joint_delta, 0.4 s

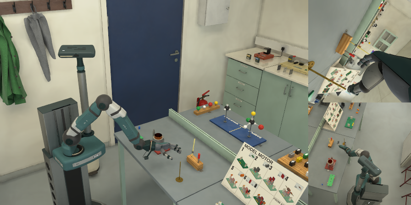R joints -46 35 116 -54 -80, 544 452 148, 97 15 -19, -13 99 7, 68, tips 15 5 124, 24 88 125, 6 88 125. Torso joints 584. Base. Camera 1580 -633 1281, -67 59 -46, 65 76 1

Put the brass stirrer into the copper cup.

R532569479391402501t500500500i500501500m500501500 B500500500
